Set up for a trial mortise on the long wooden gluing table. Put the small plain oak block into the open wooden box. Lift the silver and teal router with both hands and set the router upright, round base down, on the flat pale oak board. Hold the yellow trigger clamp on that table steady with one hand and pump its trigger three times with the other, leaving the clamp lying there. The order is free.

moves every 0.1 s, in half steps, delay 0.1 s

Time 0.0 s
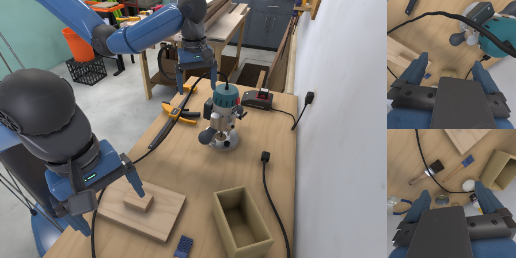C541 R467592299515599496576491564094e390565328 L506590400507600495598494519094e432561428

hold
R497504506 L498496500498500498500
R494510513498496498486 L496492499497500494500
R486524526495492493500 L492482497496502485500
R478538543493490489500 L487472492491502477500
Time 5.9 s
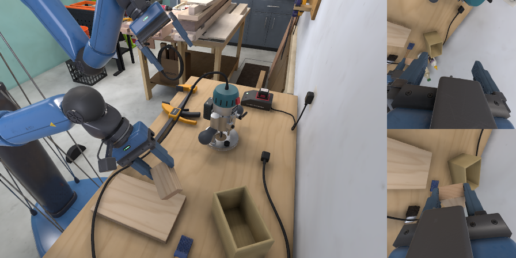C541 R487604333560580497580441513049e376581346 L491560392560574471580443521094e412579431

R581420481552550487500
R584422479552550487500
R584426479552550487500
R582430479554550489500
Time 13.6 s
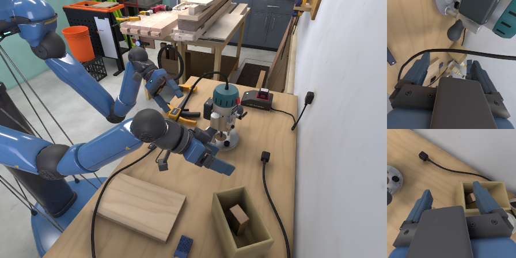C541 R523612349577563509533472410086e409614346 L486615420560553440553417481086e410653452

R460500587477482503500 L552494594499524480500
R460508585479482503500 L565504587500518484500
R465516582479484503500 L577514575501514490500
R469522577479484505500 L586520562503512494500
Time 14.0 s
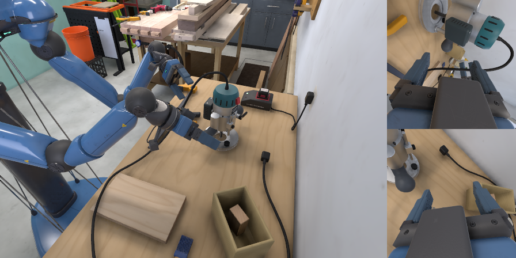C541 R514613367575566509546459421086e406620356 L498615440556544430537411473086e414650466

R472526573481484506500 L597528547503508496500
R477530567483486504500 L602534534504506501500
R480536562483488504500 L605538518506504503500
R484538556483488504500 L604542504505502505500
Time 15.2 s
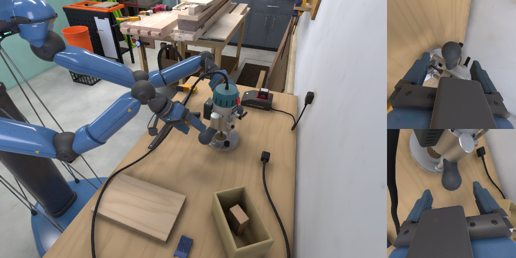C541 R505629395569572505563443446086e398627373 L545632448549550428539414467086e441621472

hold
hold
R504504499 L503502494
R512512500 L508508487
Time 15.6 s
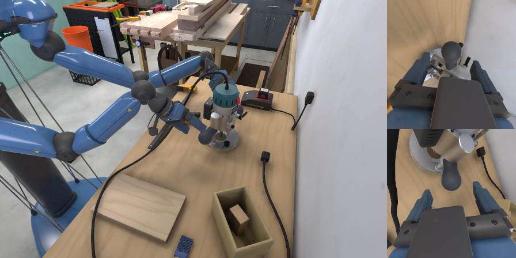C541 R506629395569572505563443446086e398627373 L545632448549550428539414467086e441622472

R522522501 L515516476
R530532500 L523522467
R538538501 L525526461
R540540503 L526528457
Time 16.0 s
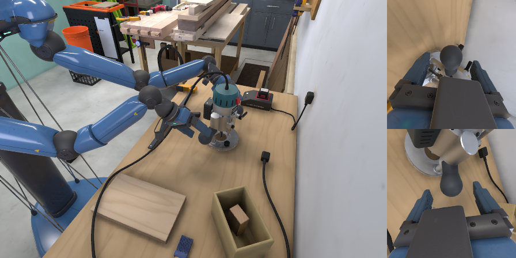C541 R511635395569572505563443446086e400625373 L549636442548550428539414467086e443620469

R536538503 L525526461500498500500
R530532502 L523522467
R520522501 L515514478
R512512502 L508508485
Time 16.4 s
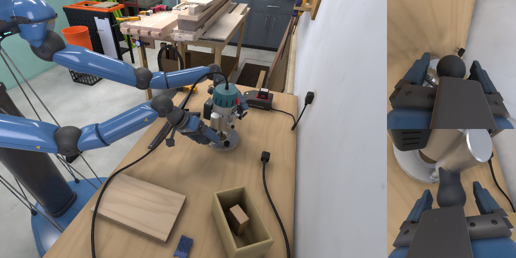C541 R519643396569572505563444446086e403621373 L554642434549550428539414467086e446615465

R506506501
hold
hold
R498498502500500500460 L500500500500500500460
R498498502500500500460 L500500500500500500460
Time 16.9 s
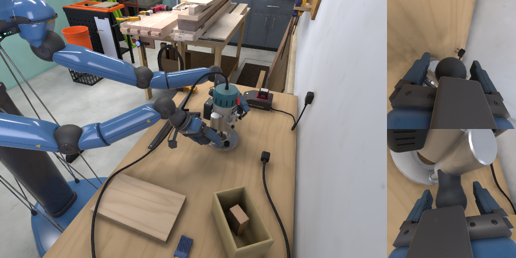C541 R520644396569572505563443446086e404619373 L555643433549550428539414467086e447613464

R500498500500500500460 L500498500500500500460
L500498500500500500460
R500500500500500500460 L500500500500500500460
R500500500500500500460 L498498500500500500460
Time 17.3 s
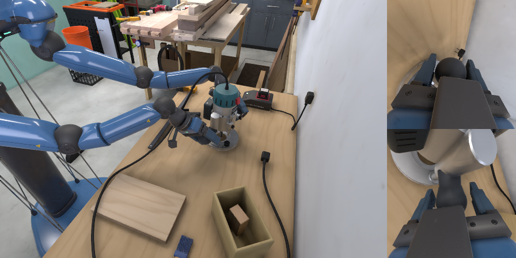C541 R520644396569572505563443446066e404619373 L555643433549550428539414467055e447612464

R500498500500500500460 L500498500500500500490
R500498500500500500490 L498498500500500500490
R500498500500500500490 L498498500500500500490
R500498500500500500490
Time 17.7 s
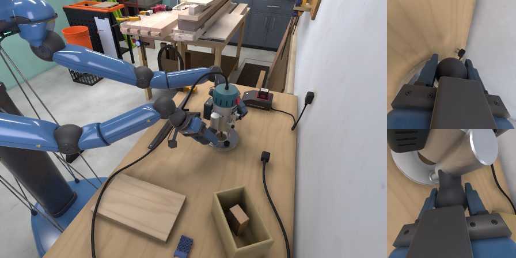C541 R520644396569572505563444446054e404619373 L555643433549550429539414467054e447613464

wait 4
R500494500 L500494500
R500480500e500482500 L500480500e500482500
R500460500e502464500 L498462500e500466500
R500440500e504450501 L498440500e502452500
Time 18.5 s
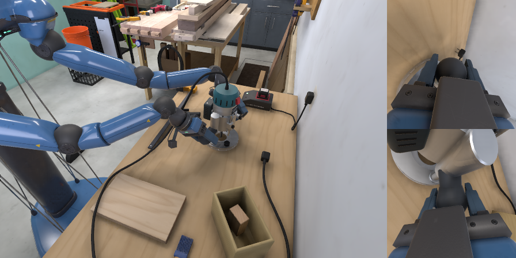C541 R520644396569572505563444446054e403619373 L555643433549550428540414467054e447612464

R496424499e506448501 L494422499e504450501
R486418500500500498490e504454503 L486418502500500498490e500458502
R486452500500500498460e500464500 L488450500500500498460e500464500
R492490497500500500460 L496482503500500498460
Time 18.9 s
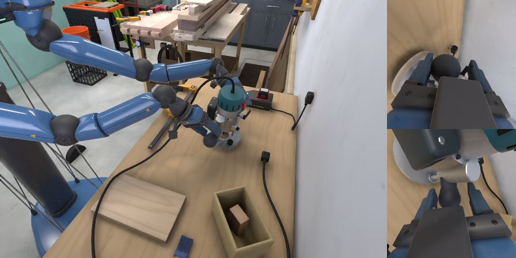C541 R521631396570571506562443446064e404609373 L555631432549550428539414467076e447603464

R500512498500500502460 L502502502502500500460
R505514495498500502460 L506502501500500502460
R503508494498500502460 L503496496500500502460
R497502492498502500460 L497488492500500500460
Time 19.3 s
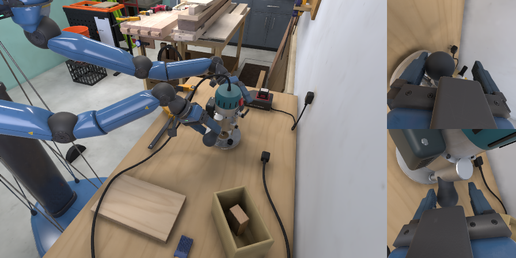C541 R521632397569572506563444447069e404607373 L556632434549550428539414467094e447601464

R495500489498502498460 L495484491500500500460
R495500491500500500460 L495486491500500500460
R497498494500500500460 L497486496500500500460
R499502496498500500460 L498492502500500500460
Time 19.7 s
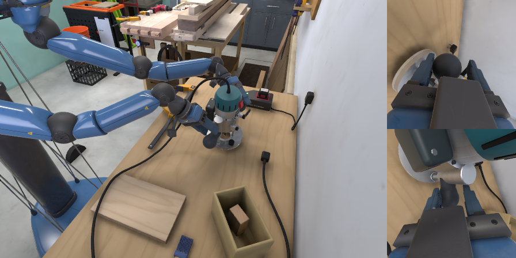C541 R520632396569572506563444446040e404607373 L555631432549550428539414467062e447601464

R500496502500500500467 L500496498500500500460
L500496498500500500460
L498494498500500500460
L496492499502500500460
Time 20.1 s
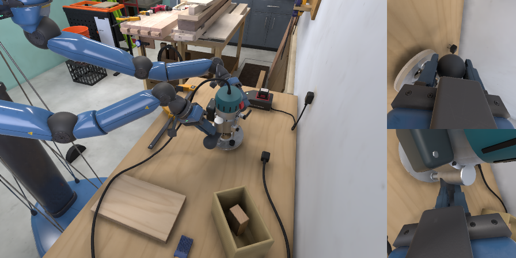C541 R521631396569572505563444445008e404606373 L556632432549549428538414468053e447601464

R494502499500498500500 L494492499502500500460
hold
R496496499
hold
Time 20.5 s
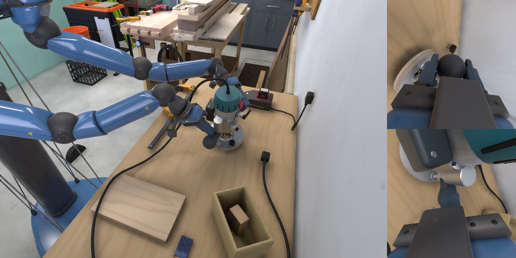C541 R520632396569572506563444446000e404607373 L556632432550548428537413468053e447602464

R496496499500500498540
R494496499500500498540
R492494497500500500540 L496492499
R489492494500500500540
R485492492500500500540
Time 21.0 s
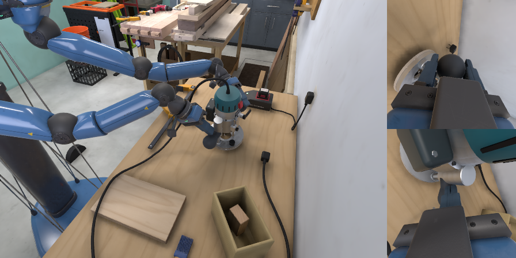C541 R520632396569572506563444446008e404607373 L556632432550548428537413468053e447602464

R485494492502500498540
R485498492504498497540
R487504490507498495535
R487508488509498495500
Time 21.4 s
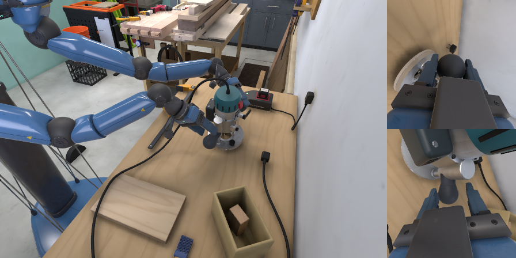C541 R517631395570571507563444445065e402611371 L556632432550548428537413468053e447602464

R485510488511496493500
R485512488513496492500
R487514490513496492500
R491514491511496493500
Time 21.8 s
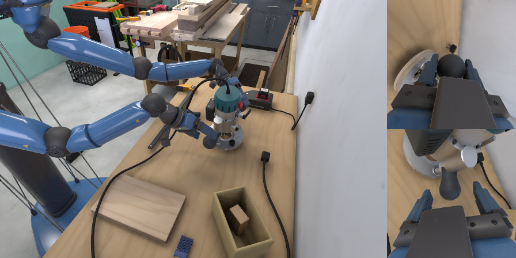C541 R515634393573567515561446442086e397618368 L556632432550548428537413468053e447602464

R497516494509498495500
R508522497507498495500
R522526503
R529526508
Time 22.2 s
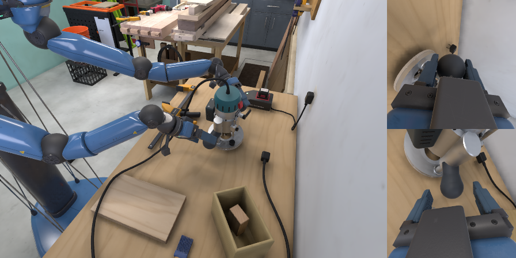C541 R516639391575563521560447440086e395622365 L556632432550548428537413468053e447602464

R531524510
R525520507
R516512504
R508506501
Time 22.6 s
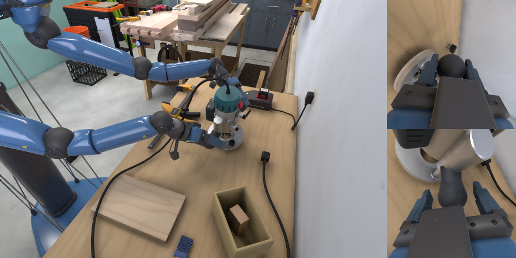C541 R523645393575562521560447440086e400615366 L556632432550548428537413468053e447602464

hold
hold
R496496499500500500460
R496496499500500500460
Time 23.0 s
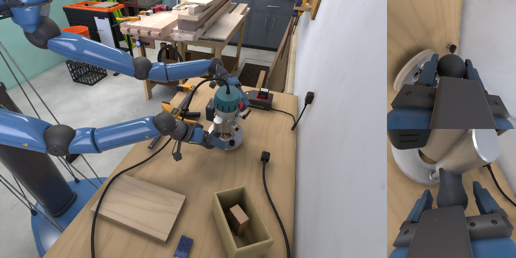C541 R524646394575562521560447440086e401614366 L556632432550548428537413468053e447602464

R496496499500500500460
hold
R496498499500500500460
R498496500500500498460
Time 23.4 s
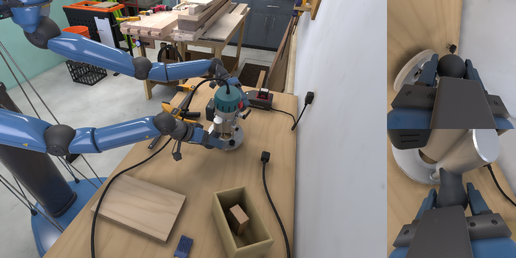C541 R524646393575562521560447440056e401613366 L556632432550548428537413468053e447602464

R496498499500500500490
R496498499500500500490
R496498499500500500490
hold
